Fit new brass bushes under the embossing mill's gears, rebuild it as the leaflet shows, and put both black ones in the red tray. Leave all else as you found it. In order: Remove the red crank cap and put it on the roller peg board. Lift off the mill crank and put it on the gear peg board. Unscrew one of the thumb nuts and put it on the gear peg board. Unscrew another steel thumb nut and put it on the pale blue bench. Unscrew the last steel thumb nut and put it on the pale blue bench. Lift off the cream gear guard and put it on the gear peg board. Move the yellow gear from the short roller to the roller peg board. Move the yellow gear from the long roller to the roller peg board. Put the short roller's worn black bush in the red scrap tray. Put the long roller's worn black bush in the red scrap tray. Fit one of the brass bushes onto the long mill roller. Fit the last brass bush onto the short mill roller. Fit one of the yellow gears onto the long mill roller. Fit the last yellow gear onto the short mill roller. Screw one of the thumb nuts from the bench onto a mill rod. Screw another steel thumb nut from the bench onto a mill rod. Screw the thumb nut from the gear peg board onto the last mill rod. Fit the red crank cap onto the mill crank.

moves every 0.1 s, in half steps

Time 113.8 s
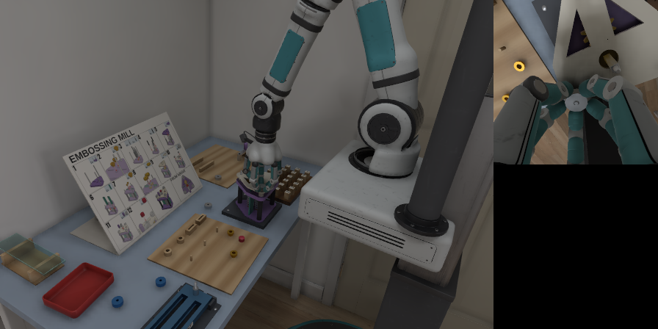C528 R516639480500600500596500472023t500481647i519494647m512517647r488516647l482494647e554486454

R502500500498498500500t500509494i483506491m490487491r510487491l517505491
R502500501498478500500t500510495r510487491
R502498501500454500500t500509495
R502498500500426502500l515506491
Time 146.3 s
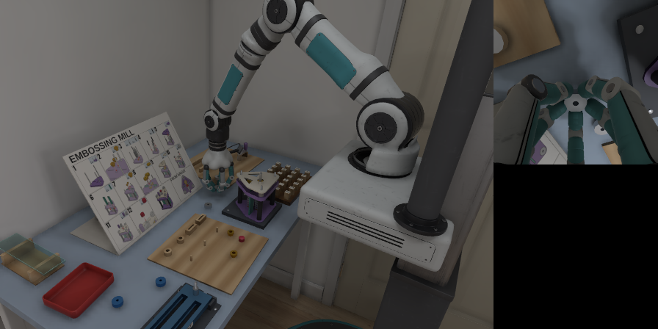C528 R480667517501600500475500403020t500482646i517494647m511514646r489514647l483494646e524518481

R502534500500506502500
R502518500t500508496i487503493m494493496r506489494l512504494
R502508500t500503499i496501498m498497499r502496498l504501498
R502504500t500499500i501500500m501500500r500501500l499500500
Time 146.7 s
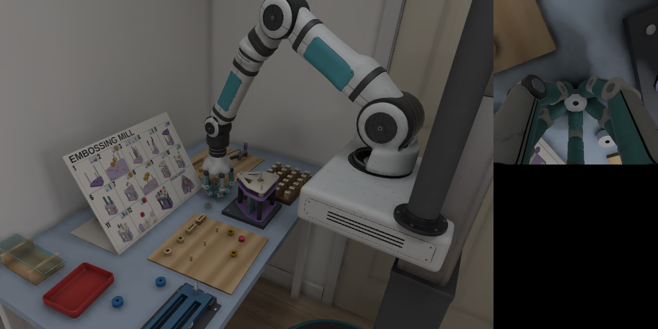C528 R480671517500600500474500404022t500481647i518494647m511515646r489515647l482494647e522522483

hold
Rm500501500r500500499
Rt500499500i501500500m500501500r499500500l499500500
Rt500497500i503499500m502503500r498502500l497499500
Rt500493499i508498499m504506499r495506499l493498499
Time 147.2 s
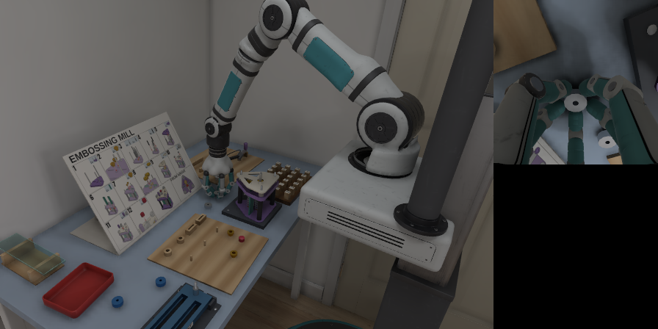C528 R480671517500600500474500404026t500479647i520493647m512517646r488517647l480494647e522522483

Rt500495500i506498500m503505500r496506500l494498500
Ri504499500r497504500
Rl499499500
R502488500
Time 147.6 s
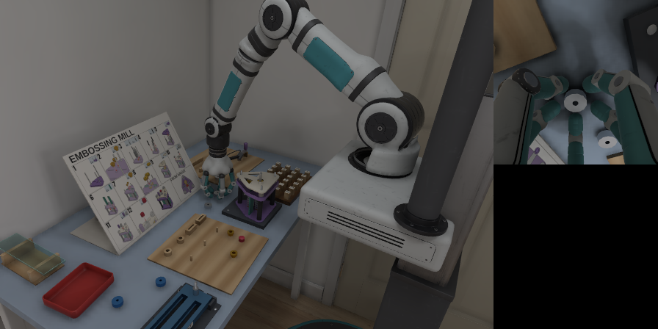C528 R480671517500600500474500404037t500474646i525492647m515521646r484522647l475492647e522522483

R502472500
R502444500
R502414500
R502396500
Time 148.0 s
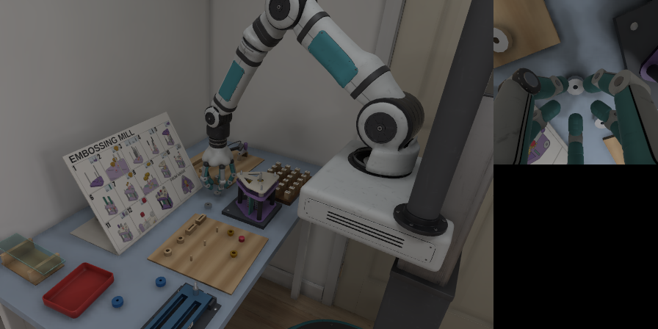C528 R480660517500600500474500404037t500474647i526492647m515521646r484522647l475492646e526514479

R502392500
R502412500
R502440501
R502468501
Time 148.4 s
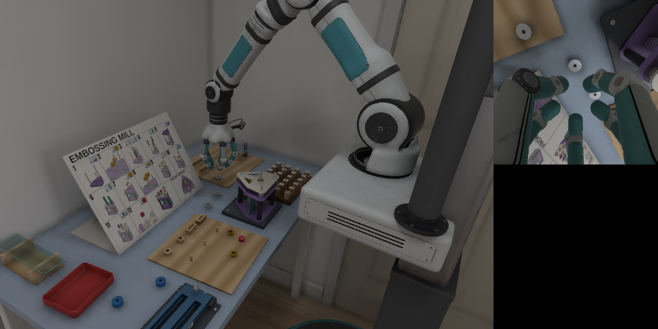C528 R480642517500600500474500404037t500474647i526492647m515521646r484522647l475492646e534503473

hold
hold
hold
Rt500496502i506498502m503504502r498503502l494498503
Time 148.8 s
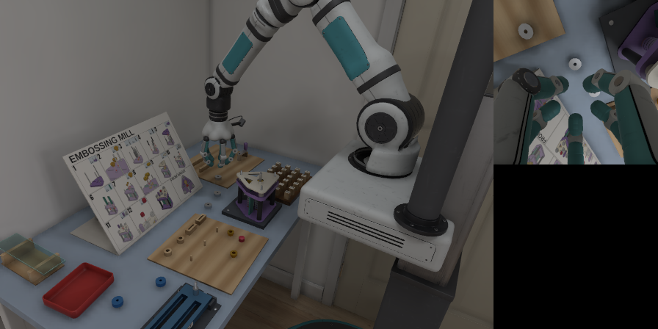C528 R480639517500600500474500404037t500473647i526492647m515521646r484522647l475491646e534503473

R502498500t500479505i529491506m512517505r488516505l475492506
Rt500459505i555482501m525535505r475534505l446483502
Rt500450500i571477486m531542500r469543499l431478489
Rt500458495i558481478m526535495r474536495l444482483
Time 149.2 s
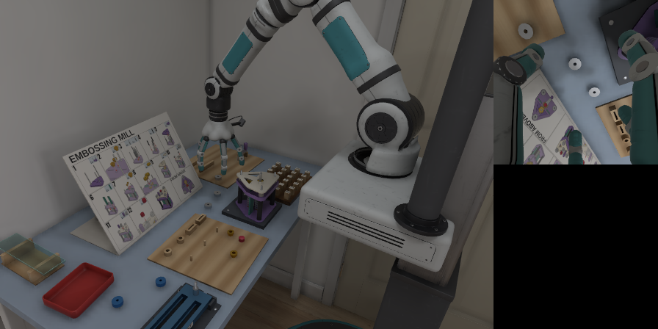C528 R480639517500600500474500404130t500426651i588471646m543559652r457559652l414472647e534503473

Rt500475494i534489481r485521494l468490484
Ri515495489l486495490
Rt500497499i507498494l494498495
Rt500501500r500501499l492498493
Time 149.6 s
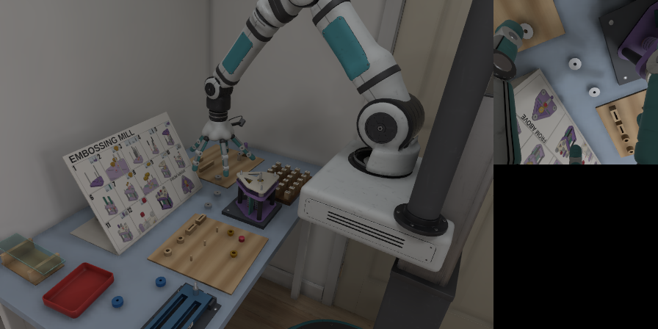C528 R480639517500600500474500404158t500409647i612464630m553572647r447573647l393465635e534503473

R502492500500506500500t500509500m498498500r502497500
R502480500500514500500t500512500m496495500r504494500l495498495
R511468493500530500500t500511500i503499497m494492500r506492500
R525460485500548500500t500508500m494492500r506492500
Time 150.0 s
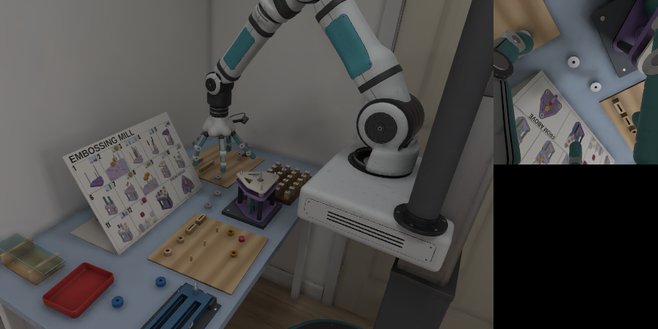C528 R481635516500600500457500409143t500423647i610465632m547565647r453565647l390464631e536500471

R543464475500568500500t500506500m494492500r506492500
R559476465500586500500t500504499m495492499r505492499
R564486459500596500500t500504499m498497499r502497499
R564492459500598500500t500501500m498497500r502497500
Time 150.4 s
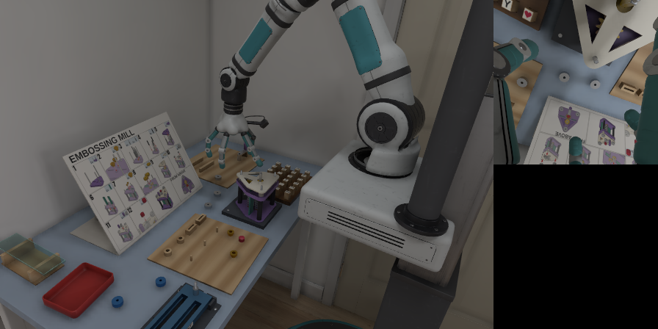C528 R493630508500600500411500454126t500429646i610464632m542557646r458557646l390464632e545493465

R564496459500598500500m499499500r501499500
R564498459500598500500t500501500
R565500461498590500500t500502500i502499498m498497500r503497500l497499498
R565504461498580500500t500507501i500499500m496494501r504494501l499500500
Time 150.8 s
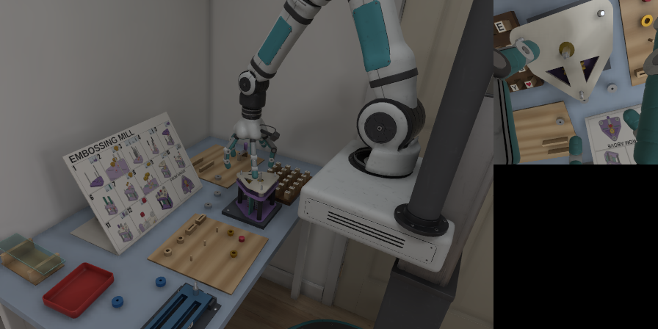C528 R505630500499600500401499516123t500430647i610464632m541556647r459556646l390464632e553487459

R552508468500560498500t500501500i502499497m499499500r501499500l498499498
R532512480500536498500i503499497m501502500r498502500l498500498
R515510492500518500500
R506504499i504499496
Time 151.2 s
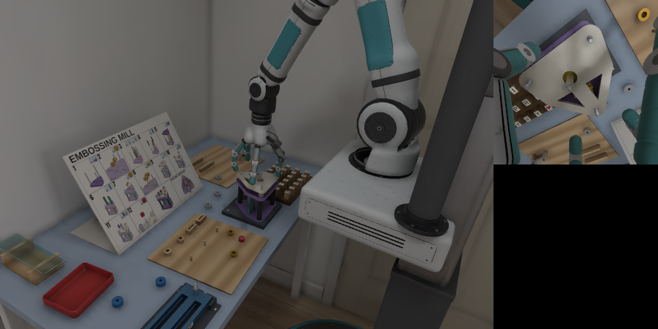C528 R513632496500600501412499547121t500431647i610464631m540555647r459556647l389464631e556486457

Rl497499497
hold
hold
R502506500
R502516500
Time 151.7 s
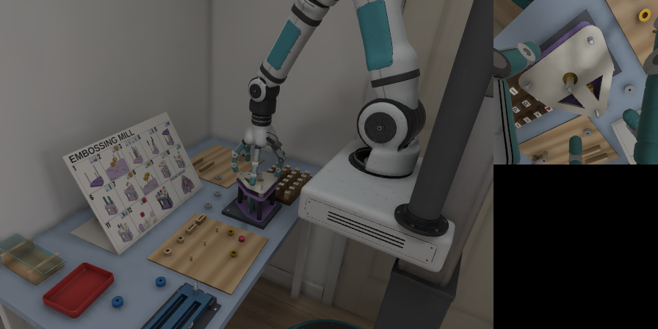C528 R513634495500600500411500546122t500431647i611464631m541556647r459556647l388464630e556486457

R502528501
R500540502t500501500i502499498l499499499
R502538500t500504500m498497500r502497500
R502526500t500505500r503496500
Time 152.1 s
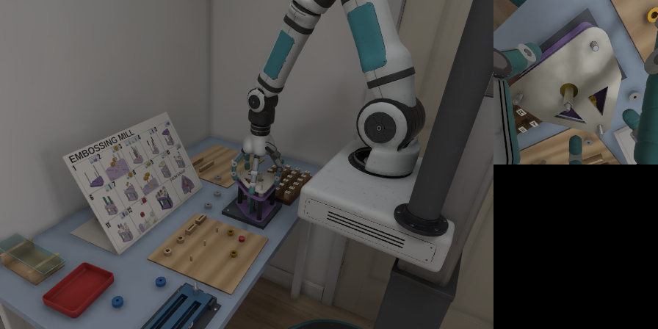C528 R513641496500600500411500546118t500433647i611464631m540555647r460555647l388463630e550489462

R502512500i502500498m497496500l499500499
Rm497496500r503496500
Rt500501500m497496500r503496500
Rt500502500m497496500r503496500
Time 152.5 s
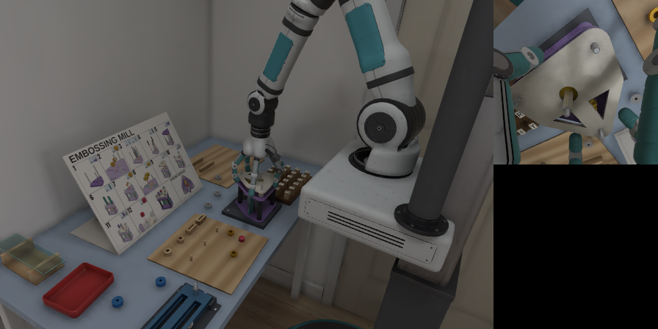C528 R513642495500600500411500546108t500436647i610464632m536550647r464549647l389464631e549490463

Rt500503500m497496500r503496500
Rt500503500m497496500r503496500
Rt500503500m497496500r503496500
Rt500499500m500499500r501500500
Rt500505500i502499498m498497500r503497500l499500499
Rt500511499i499500501m495493499r505493499l502501502
Rt500514499i496501504m492491499r507490499l505502505
Ri494502505l507502506
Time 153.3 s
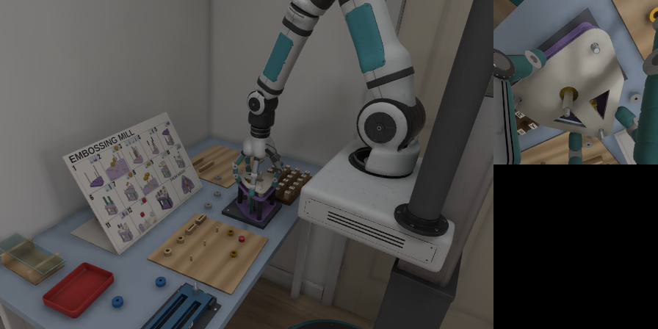C528 R513642495500600500411500546102t500439646i609465633m534546647r465547647l390465632e549490463

Rt500514499i493502505m492490499r509489499l507502506
R502492501i494502504l506502504
R502482501i494502504l504501503
R502472500i494502504l504501502
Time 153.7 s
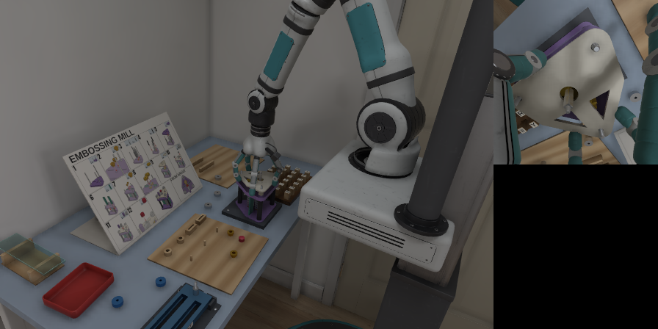C528 R513641496500600500411500546101t500439646i601467639m534546647r466546647l399467639e550489462

R502464500i493502504m491490499l504501503
R502458500
R502456501i496501502l503501502
R498452515i496501502l499500499
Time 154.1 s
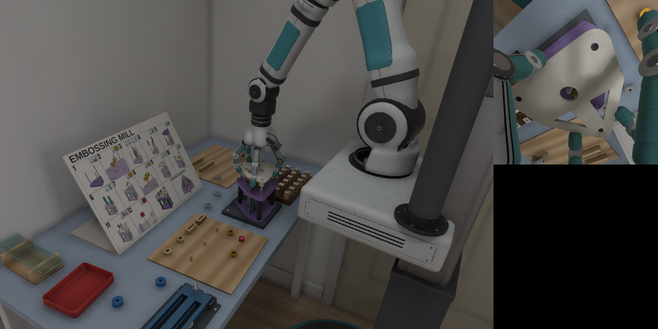C528 R513632496500600501411499546101t500439646i594469643m534546647r466546647l403468642e556486457

R491448537
R482458566i497501501r509490498l500500499
R474476595498502499500i498501501m491491498l503501502
R470494613l505501503
